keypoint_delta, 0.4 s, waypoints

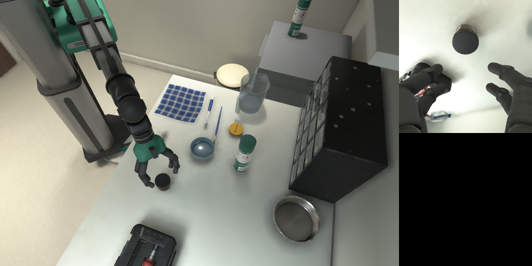R -123 729 327, 23 90 -36, 83 0 55, 69, tips 18 -42 147, 18 43 147, -18 42 146, -18 -42 147. Camera 851, 0 83 56, 100 0 0

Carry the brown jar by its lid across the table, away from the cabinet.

R501454498502502505495502500t500500501i500500500m500500500r500500500
